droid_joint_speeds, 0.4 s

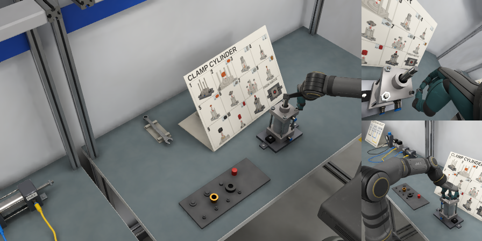R joints -10 -8 11 116 -37 61 81, 426 48 162, 0 0 -100, 70 -71 -1, 4, tips 15 27 91, 15 48 92, 6 38 54. Torso joints 511. Base. Camera -191 990 1220, 56 -40 -72, -61 -79 -3

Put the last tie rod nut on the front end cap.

[0.00, 0.04, 0.01, 0.03, -0.03, -0.04, 0.06, 0.99, 0.000, 0.000, 0.000, 0.000, 0.000, 0.000, 0.000, 0.000, 0.000, 0.000, 0.000, 0.000, 0.000]
